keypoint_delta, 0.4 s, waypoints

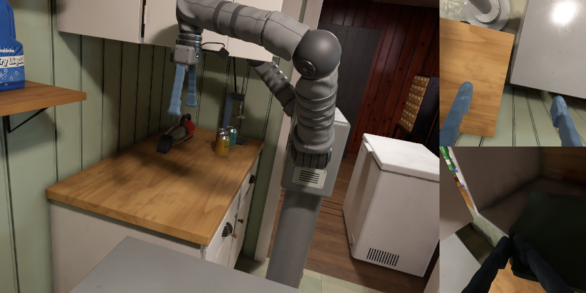R -168 -21 1167, -75 50 -44, -54 -6 84, 5. L -77 183 849, 0 100 0, -23 0 -97, 124. Camera 579, 4 32 95, 99 -14 0

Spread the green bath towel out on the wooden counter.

R600528470516535519510529525 L500500500500500500500500500
